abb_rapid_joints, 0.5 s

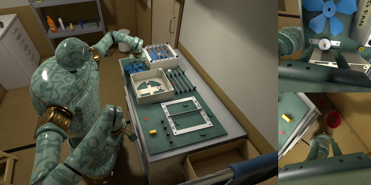R joints 133 63 -97 132 151 -117 118, 387 -251 993, 1 -1 -100, -17 -98 1, 38. L joints 80 86 -56 131 137 -122 12, 380 371 921, 0 0 -100, 97 26 0, 68. Torso joints 211. Base. Camera 544 -548 1659, -12 67 -73, 99 14 -4
T_ROB_R: MoveAbsJ [132.6,63.0,-97.0,131.5,150.8,-117.4,118.2], vmax, fine, tool0;
T_ROB_R: g_MoveTo 37.8;
T_ROB_L: MoveAbsJ [80.5,85.7,-56.4,130.8,137.2,-122.1,12.2], vmax, fine, tool0;
T_ROB_L: g_MoveTo 67.7;
Set_torso [210.6];
Set_base [0.0,0.0,0.0];

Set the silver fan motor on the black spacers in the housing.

T_ROB_L: MoveAbsJ [73.3,86.1,-59.7,131.3,123.9,-110.7,5.6], vmax, fine, tool0;
Set_base [0.1,-0.1,0.0];
